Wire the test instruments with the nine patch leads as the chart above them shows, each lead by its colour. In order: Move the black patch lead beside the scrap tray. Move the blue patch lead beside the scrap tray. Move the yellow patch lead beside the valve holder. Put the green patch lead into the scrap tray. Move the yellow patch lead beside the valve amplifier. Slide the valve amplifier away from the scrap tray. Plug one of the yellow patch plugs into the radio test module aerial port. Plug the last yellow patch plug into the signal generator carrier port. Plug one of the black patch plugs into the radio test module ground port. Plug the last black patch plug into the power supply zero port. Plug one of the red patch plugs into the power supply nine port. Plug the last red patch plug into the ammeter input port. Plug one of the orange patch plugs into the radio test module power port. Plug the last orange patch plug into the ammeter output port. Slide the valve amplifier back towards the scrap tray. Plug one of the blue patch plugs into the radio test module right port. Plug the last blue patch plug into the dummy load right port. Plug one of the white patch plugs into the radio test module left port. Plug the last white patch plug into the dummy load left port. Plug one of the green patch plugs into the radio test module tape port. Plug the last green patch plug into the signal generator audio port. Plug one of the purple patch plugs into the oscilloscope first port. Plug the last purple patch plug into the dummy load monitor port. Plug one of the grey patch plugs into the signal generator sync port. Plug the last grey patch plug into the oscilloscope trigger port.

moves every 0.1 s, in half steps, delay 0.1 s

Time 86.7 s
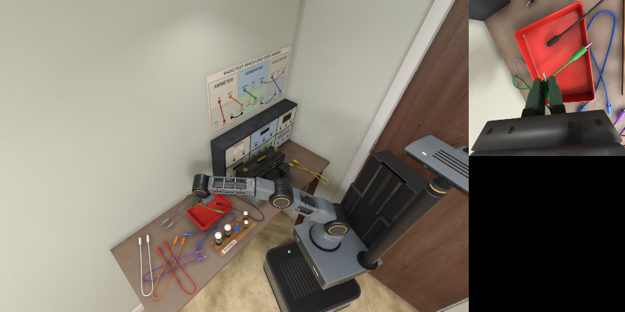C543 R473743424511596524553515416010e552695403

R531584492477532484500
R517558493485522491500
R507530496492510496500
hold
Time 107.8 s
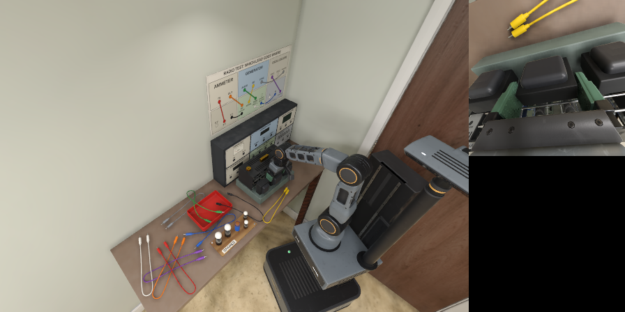C543 R560736466492599510422500437085e616655401

R535480532
R534480530
R534480533
R536480533
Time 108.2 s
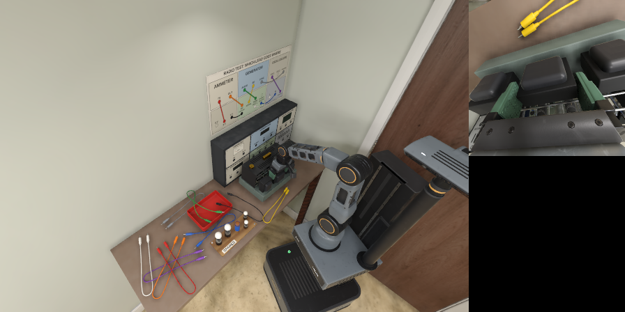C543 R565736470493599509420500440086e616655402

R538480535
R538480535505514504500
R538480535
R536480536
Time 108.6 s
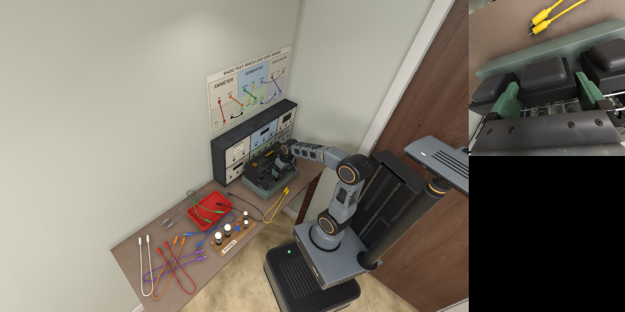C543 R570736474493599509420500440087e616655402

R537480538
R537480538
R530480531
R521480525
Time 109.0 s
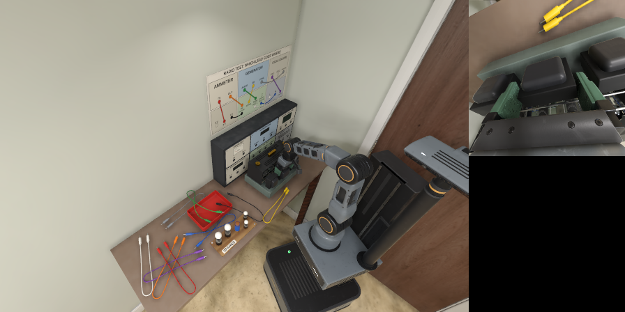C543 R574736477493599509420500440087e616655403

hold
hold
R525480527
R532480534
R541480540
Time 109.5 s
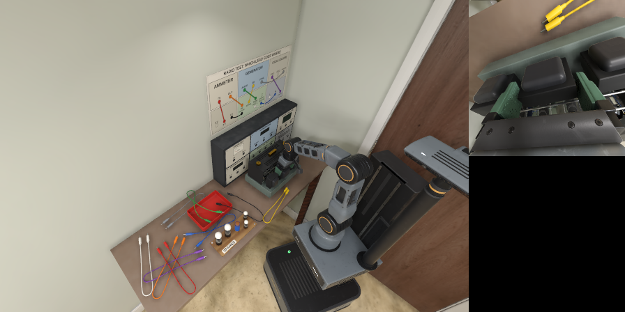C543 R574736477493599509420500441087e616655403

R539480541
R537478538
R537478538
R537478538
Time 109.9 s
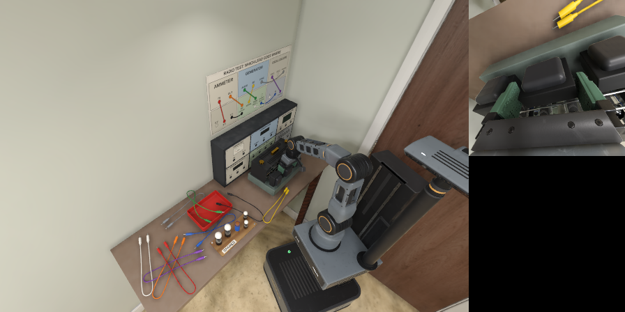C543 R579735481493599509420500440088e616656405

R537478538
R537478538
R538478540
R537478538
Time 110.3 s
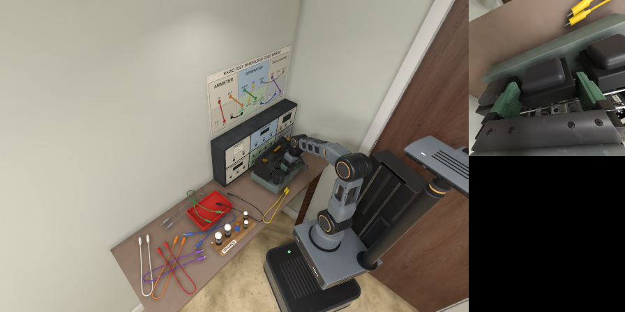C543 R584735485493599509420500440088e616656406

R537478538
R537476538
R538476540
R538476540
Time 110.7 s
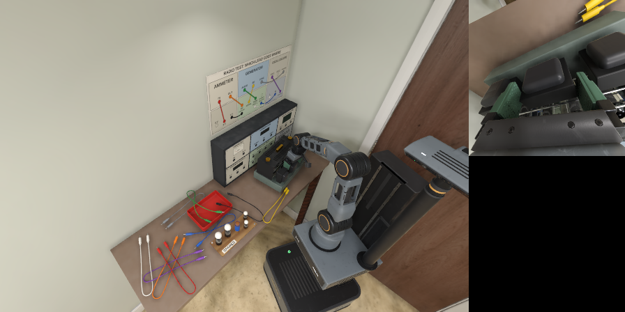C543 R588735488493599509420500440089e616656408

R537476538
R535476535
R535476535
R529478529
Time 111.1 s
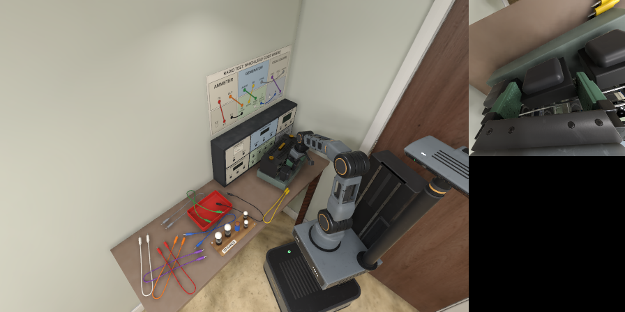C543 R593735492493599509419500441089e616656411

R521478525
hold
hold
R523478528
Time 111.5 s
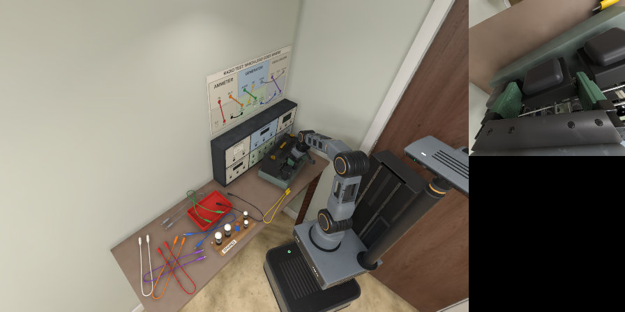C543 R594735493493599509419500442089e617656411

R532478534
R539478541
R540478543
R538478540
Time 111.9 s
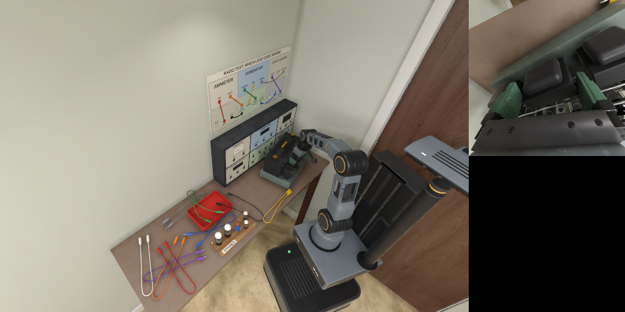C543 R598735496493599509419500441089e617657413

R535478539
R538478540
R536478541
R535478539
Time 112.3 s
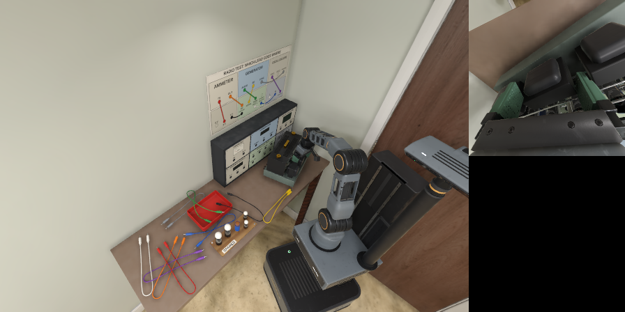C543 R603735500493599509419500442088e617657416

R535478539506510501500
R535478539
R538478540
R538478540507510503490
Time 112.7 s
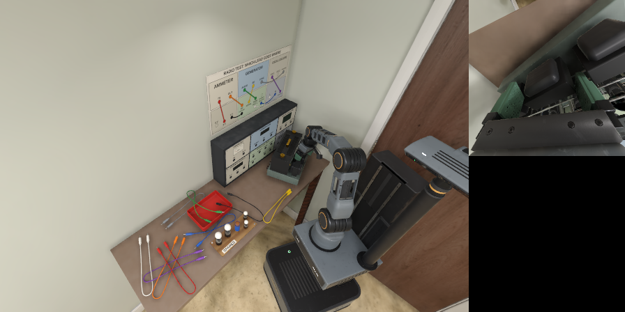C543 R606734503493599509419499441087e618658418

R538478540507510503490
R536478541507512503490
R535478539
R537478542
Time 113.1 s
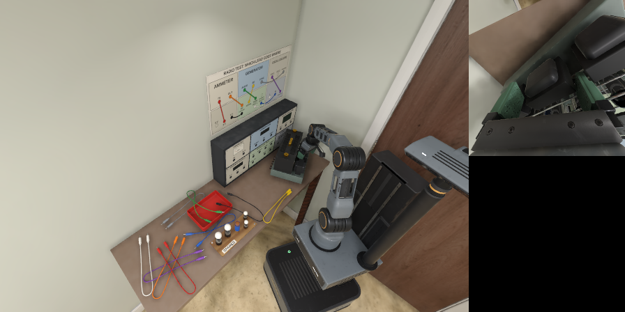C543 R611734506493599509419500442087e619659421

R540480546
R534480540507510503500
R523482535
hold
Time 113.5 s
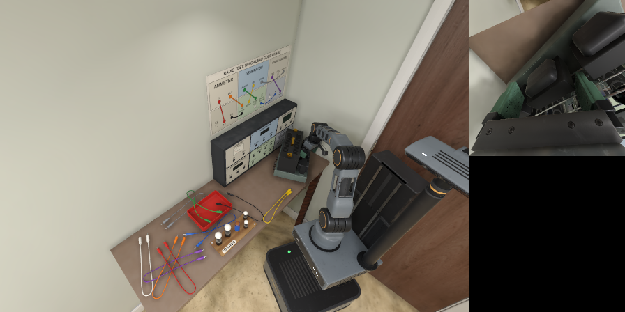C543 R614734508493599507420499440086e619660424

R514482529
R514482529508512502500
R510486522507506503500
R508490516506496501500
R506496508503488501500
R504498502500482500510
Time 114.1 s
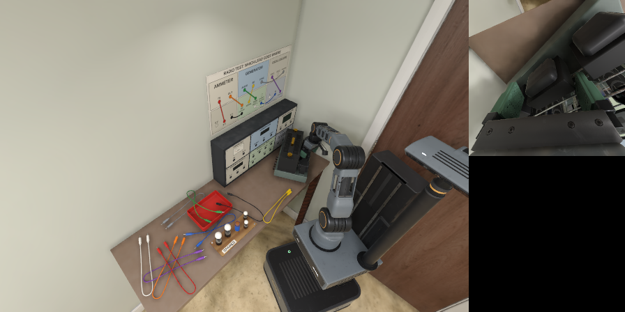C543 R614734508493599508421499439086e619660423

R504500499500484500500
R503500498500488500500
hold
hold
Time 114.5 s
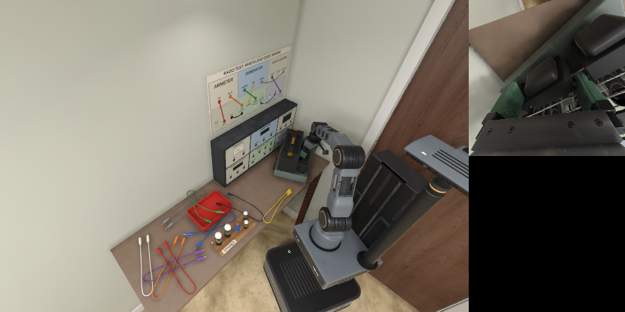C543 R615734508493599507425499434094e620660423

hold
R500496500
R500484500
R500470500
